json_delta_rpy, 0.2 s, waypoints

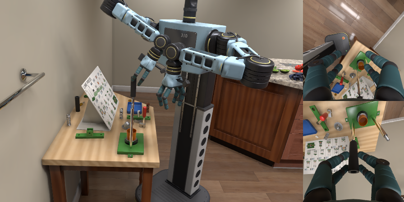R 299 -89 1098, 29 -40 -87, 81 59 0, 17, tips 19 -17 131, 19 17 131, -19 18 131, -19 -18 131. L 321 145 1061, 0 0 -100, 98 -18 0, 54, tips 18 35 131, 19 -35 131, -19 -36 131, -19 35 131. Base. Camera 1063 711 1455, -68 -62 -39, -69 72 6

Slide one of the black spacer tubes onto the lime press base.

{"right": {"position": {"x": 0.2, "y": -0.2, "z": -6.3}, "thumb": {"thumb_x": 0.0, "thumb_y": -0.5, "thumb_z": 0.4}, "index": {"index_x": 0.0, "index_y": 0.2, "index_z": 0.1}, "middle": {"middle_x": 0.0, "middle_y": -22.0, "middle_z": -9.0}, "ring": {"ring_x": 0.0, "ring_y": 22.0, "ring_z": -9.0}}, "left": {"position": {"x": -0.1, "y": 0.1, "z": 0.0}, "index": {"index_x": 0.0, "index_y": 0.0, "index_z": 0.1}, "middle": {"middle_x": 0.0, "middle_y": 0.6, "middle_z": 0.2}, "ring": {"ring_x": 0.0, "ring_y": -0.1, "ring_z": -0.2}}}
